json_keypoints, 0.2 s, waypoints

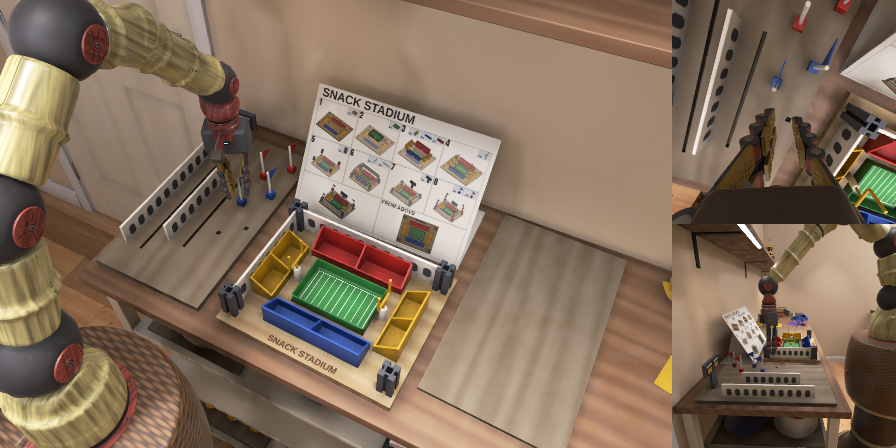R 586 103 124, 0 -1 -100, 48 -88 1, 22. Base. Camera -91 -569 1085, 55 34 -76, 51 -86 -1
{"arm": {"points": [585.9, 104.8, 244.4, 576.1, 121.5, 124.2, 596.1, 84.6, 124.7]}, "base": [0.0, 0.0, 0.000]}

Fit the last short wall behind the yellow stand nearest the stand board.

{"arm": {"points": [575.4, 158.7, 237.6, 569.2, 178.4, 117.6, 581.1, 138.1, 117.7]}, "base": [0.0, 0.8, 0.000]}
